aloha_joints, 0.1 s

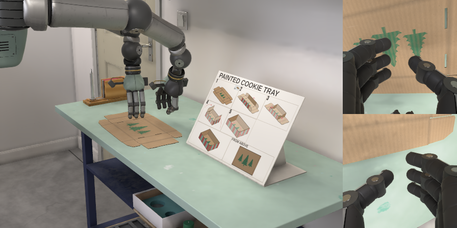R joints 86 7 -117 51 -45 29 54, 658 11 60, -2 42 -91, -3 91 42, 16, tips 0 -17 145, 23 17 146, 0 16 146, -23 16 146. L joints 79 19 -98 82 -70 -2 48, 534 29 54, -4 -16 -99, 25 95 -17, 23, tips 0 21 145, 23 -20 147, 0 -20 147, -23 -18 147. Torso joints 724. Base. Camera -144 -1538 628, 44 84 -32, 88 -47 0
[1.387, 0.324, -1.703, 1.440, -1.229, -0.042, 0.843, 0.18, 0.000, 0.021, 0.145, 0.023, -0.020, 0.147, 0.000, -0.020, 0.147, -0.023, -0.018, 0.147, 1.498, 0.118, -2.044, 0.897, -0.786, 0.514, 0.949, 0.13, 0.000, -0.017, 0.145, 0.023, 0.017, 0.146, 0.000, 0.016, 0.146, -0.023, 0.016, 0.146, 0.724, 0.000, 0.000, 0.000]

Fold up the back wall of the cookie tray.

[1.378, 0.334, -1.692, 1.456, -1.224, -0.064, 0.893, 0.14, 0.000, 0.019, 0.145, 0.023, -0.019, 0.147, 0.000, -0.019, 0.147, -0.023, -0.017, 0.147, 1.492, 0.103, -2.047, 0.872, -0.782, 0.521, 0.945, 0.00, 0.000, -0.002, 0.139, 0.023, 0.010, 0.143, 0.000, 0.009, 0.143, -0.023, 0.009, 0.143, 0.724, 0.000, 0.000, 0.000]
